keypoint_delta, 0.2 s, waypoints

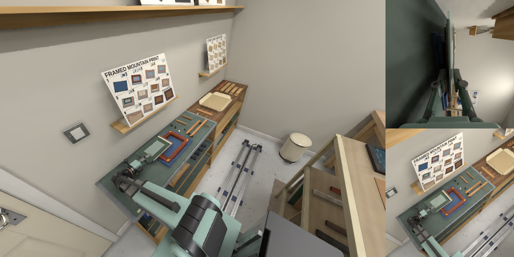R -312 797 583, 55 10 83, 6 -99 9, 16. Base. Head -56 42. Camera 841, 0 67 74, 100 0 0

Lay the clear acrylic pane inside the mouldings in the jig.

R500500500501485501499515499 B500500500
